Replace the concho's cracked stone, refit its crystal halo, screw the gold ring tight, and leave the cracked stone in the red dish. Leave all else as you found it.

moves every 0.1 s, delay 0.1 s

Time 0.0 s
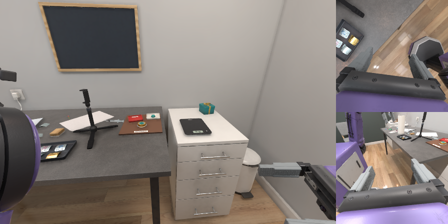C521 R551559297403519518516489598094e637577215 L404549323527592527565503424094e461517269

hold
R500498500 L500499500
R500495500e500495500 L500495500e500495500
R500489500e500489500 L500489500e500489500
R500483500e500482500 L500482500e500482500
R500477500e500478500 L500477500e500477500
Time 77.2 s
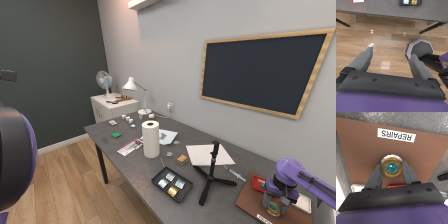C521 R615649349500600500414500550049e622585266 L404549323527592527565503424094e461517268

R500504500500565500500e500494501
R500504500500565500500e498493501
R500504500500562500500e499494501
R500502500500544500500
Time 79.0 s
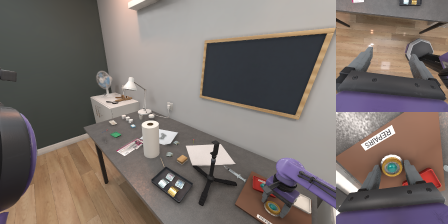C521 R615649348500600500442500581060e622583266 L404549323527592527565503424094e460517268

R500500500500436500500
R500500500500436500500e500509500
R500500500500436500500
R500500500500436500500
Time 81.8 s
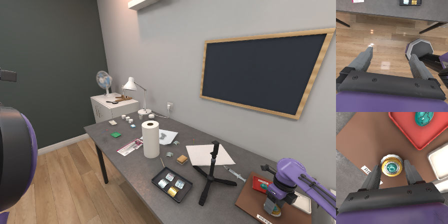C521 R615649348500600500592500538060e621597265 L404549323527592527565503424094e460517268

R500500500500500500490
R500500500500500500490
R500502500500500500490
R500504500500504500500
R500505500500522500500
R500505500500543500500
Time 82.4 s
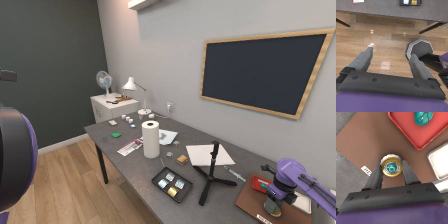C521 R615650349500600500593500536050e621597265 L404549323527592527565503424094e461517268

R500505500500559500500e501497500
R500505500500564500500e501498500
R500505500500566500500e501498500
R500505500500566500500e501496501
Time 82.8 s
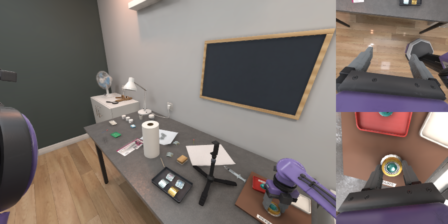C521 R615650349500600500595500470050e622596265 L404550323527592527565503424094e461517268

R500505500500566500500e501495501
R500505500500565500500e501495500
R501505500500565500500e501495500
R501505500500566500500e501495500
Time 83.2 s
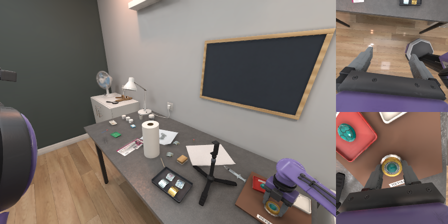C521 R615650349500600500546500411050e622594265 L404549323527592527565503424094e461517268

R501505500500566501500e501495500
R501505500500566501500e501495500
R501505500500566500500e500495501
R501505499500566500500e501495500
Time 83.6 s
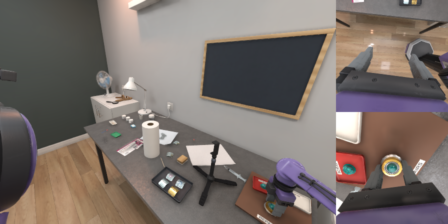C521 R615649349500600500469500405050e622591265 L404549323527592527565503424094e461517268

R501505499500566500500e501493501
R500505499500566500500e501494500
R500504499499566500500e500494500
R500504499499566500500e499495502
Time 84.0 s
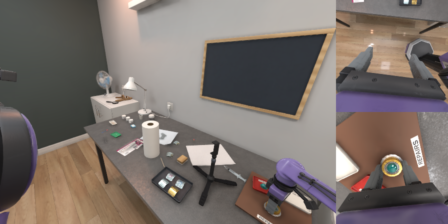C521 R615649349500600501410500456049e622589265 L404549323527592527565503424094e461517268

R500504499500565500500e500495502
R500504499500565500500e500495501
R500504499500566500500e500494501
R500504499500566500500e500494501
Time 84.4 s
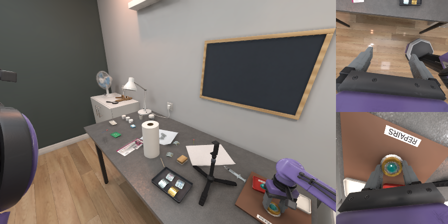C521 R615650349500600500405500532049e622587266 L404550323527592527565503424094e461517268

R500504499500566500500e500494501
R500504499500565501500e500494502
R499504499500566501500e500494501
R499504499500562501500e500494501
